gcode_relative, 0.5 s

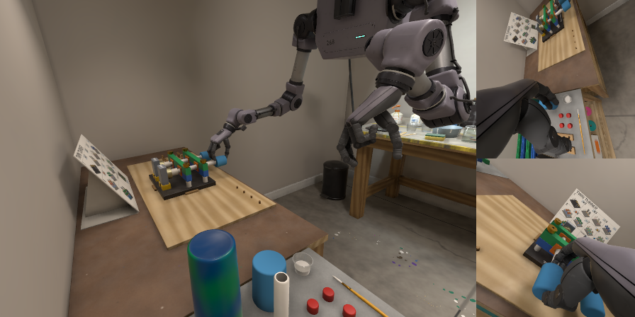R 447 -385 112, 8 0 -100, 100 -1 8, 49, tips 15 15 124, 23 79 126, 5 79 125, -12 43 56, -28 40 50. L 449 343 298, 4 38 -93, -52 80 30, 65, tips 15 -7 125, 24 -86 125, 5 -87 125, -11 -40 66, -27 -37 60. Base. Camera 931 581 466, -49 -81 -32, -84 53 -5

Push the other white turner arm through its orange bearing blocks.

T1 G91 G1 X20.3 Y0.3 Z0.4 A0.0 B0.0 C0.0 S34.4
T2 G91 G1 X0.0 Y0.0 Z0.0 A0.0 B0.0 C0.0 S64.8
